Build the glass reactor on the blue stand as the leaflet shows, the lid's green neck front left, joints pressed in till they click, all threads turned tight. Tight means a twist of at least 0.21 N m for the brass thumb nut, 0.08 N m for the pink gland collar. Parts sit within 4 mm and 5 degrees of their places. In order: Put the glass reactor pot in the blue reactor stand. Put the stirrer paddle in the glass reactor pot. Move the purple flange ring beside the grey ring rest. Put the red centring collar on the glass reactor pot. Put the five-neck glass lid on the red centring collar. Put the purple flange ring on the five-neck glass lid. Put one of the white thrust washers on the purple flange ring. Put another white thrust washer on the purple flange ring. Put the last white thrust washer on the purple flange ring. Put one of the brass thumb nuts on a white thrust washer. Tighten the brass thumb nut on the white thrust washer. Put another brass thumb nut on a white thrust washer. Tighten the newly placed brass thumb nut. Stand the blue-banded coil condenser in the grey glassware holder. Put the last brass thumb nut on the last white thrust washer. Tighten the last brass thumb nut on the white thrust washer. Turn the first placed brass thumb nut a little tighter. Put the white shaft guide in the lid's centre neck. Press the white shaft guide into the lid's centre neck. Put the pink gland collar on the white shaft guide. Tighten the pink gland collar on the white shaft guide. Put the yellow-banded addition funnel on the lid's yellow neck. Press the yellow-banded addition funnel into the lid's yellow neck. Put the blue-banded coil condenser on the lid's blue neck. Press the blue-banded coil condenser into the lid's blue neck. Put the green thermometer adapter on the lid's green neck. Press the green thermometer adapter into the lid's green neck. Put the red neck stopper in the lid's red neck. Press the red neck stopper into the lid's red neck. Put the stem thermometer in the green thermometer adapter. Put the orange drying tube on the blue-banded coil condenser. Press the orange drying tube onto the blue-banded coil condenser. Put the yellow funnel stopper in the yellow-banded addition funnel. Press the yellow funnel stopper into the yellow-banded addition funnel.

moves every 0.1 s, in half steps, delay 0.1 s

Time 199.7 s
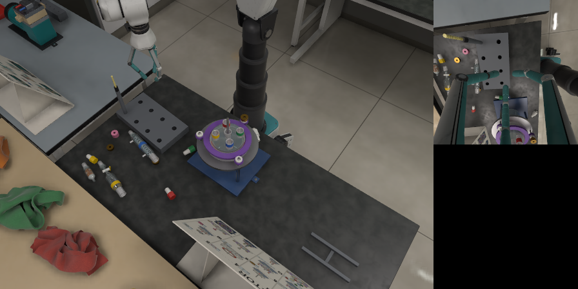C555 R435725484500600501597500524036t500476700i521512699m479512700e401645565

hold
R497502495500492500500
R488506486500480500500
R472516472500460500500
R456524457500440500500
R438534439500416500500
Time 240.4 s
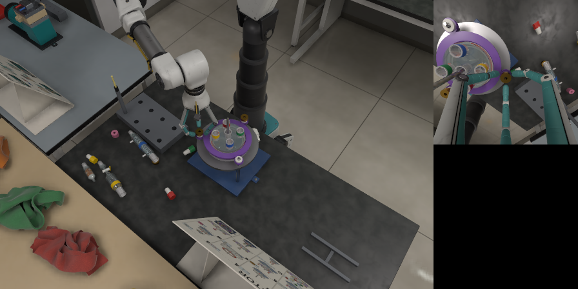C555 R479737428500600500403500523035t500476700i520512699m480512700e428652500

R502506500500372500500
R502508500500398500500
R502506501500434500500
hold
hold
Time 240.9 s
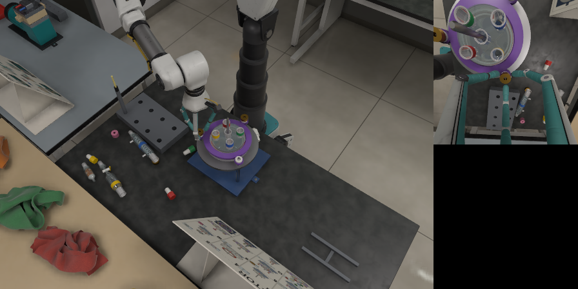C555 R479738428500600500412500452035t500476700i520512699m480512700e428651500

R504500499
hold
hold
Rt500504499i498499500m503498499
Rt500506499i496497500m505497499
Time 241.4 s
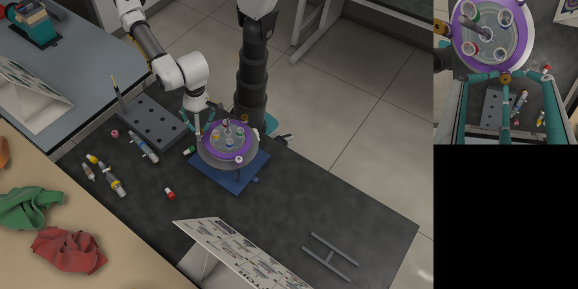C555 R479739428500600500414500449033t500477700i520512699m480512700e428651500

Rt500506500m505497500
Rt500504500i496498500
Rt500499500i496498500m499500500
Ri496498500
Rt500505499i496498499m505497499
Rt500510497i491495496m512493496
R502498501500504500500t500509498m510494497
R502498501500524500500t500509497i489494496m511493496
